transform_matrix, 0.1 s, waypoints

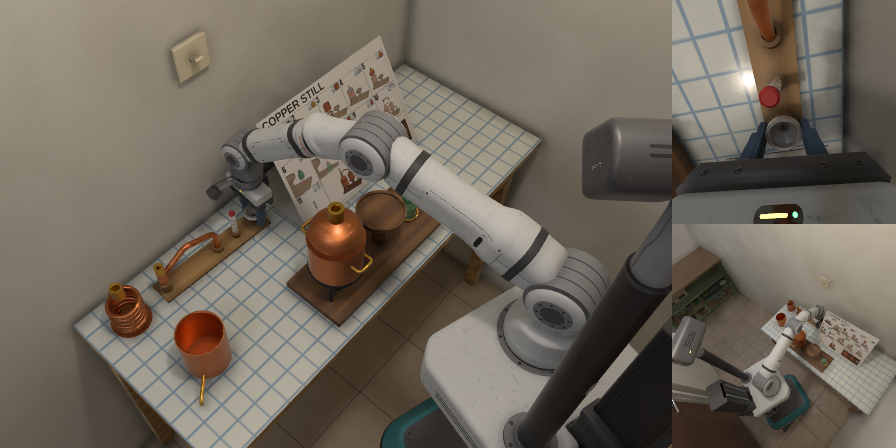R 695 291 33, 0 0 -100, 98 20 0, 45. Base. Camera -214 616 1258, 51 -31 -80, -52 -85 0
matrix: -0.204 0.979 -0.002 0.695 0.979 0.204 -0.002 0.291 -0.001 -0.003 -1.000 0.033; gripper: 0.045
base: 0.000 0.000 0.000

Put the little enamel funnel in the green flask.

matrix: -0.200 0.980 0.002 0.694 0.980 0.200 0.003 0.291 0.003 0.002 -1.000 0.045; gripper: 0.042
